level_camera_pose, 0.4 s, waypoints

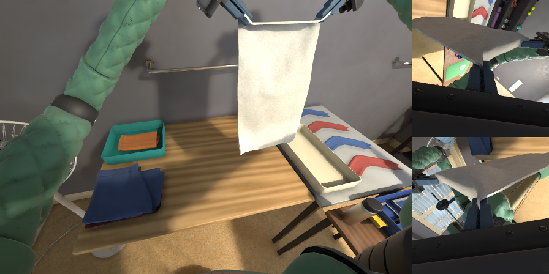R 331 51 553, -69 62 -38, 65 76 3, 3. L 104 52 505, 79 61 -6, 60 -77 23, 3. Base. Camera 1493, 0 69 72, 100 0 0
R583513388431562462565576503003 L526513376579561494560423523003 B500500500

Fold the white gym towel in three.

R575529383431561462565576503003 L518529371579561493561424523003
